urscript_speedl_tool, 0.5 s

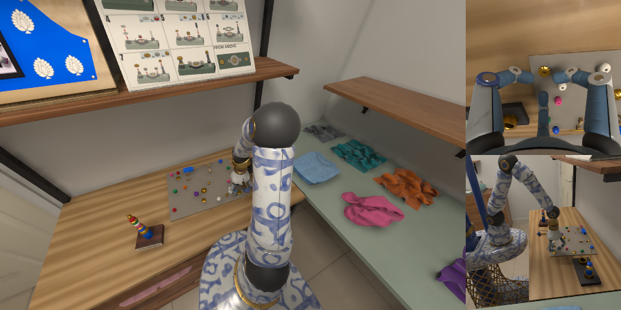R 34 678 452, 0 100 0, -97 0 24, 33, tips 0 -25 132, 21 12 132, -21 12 132. Base. Camera 1501, 0 69 72, 100 0 0

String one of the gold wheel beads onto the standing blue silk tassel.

speedl(in_tool([0.003, 0.002, 0.014, 0.00, 0.00, 0.00]), a=5)
rq_move(196)
set_thumb([0.000, 0.000, 0.000])
set_index([0.000, 0.000, 0.000])
set_middle([0.000, 0.000, 0.000])
set_base([0.000, 0.000, 0.000])
